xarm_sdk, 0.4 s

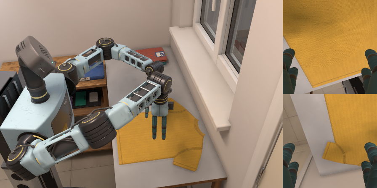R 498 56 254, 0 0 -100, 0 100 0, 112, tips 19 -66 131, 19 66 131, -19 66 131, -19 -66 131. L 453 281 134, -6 -14 -99, -5 -99 14, 112, tips 19 66 131, 19 -66 131, -19 -66 131, -19 66 131. Base. Camera 519 -769 1119, -8 76 -65, 100 8 -3
right.set_servo_cartesian([498.4, 55.7, 254.1, -179.9, -0.1, 180.0])
right.set_gripper_position(850)
right.move_thumb(18.6, -65.8, 131.2)
right.move_index(18.6, 65.7, 131.2)
right.move_middle(-18.6, 65.7, 131.2)
right.move_ring(-18.6, -65.7, 131.2)
left.set_servo_cartesian([452.8, 281.2, 133.9, 171.7, 2.7, -3.2])
left.set_gripper_position(850)
left.move_thumb(18.5, 66.1, 131.0)
left.move_index(18.6, -66.1, 131.0)
left.move_middle(-18.6, -66.1, 131.0)
left.move_ring(-18.6, 66.1, 131.0)
base.move(0.0, 0.0, 0.0)

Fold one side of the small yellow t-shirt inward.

right.set_servo_cartesian([498.5, 55.7, 254.0, -180.0, -0.1, 180.0])
left.set_servo_cartesian([454.2, 257.4, 149.6, 179.3, 0.5, 0.7])
